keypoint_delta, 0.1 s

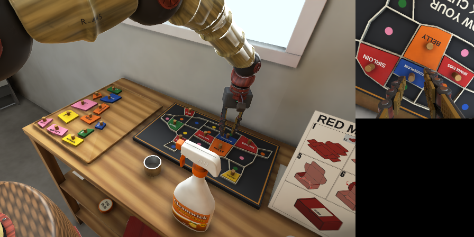R 231 522 596, 1 100 0, -100 1 6, 34. Base. Camera 1450, 4 63 78, 100 -6 0

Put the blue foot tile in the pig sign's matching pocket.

R465492504499500495500500503 B500500500
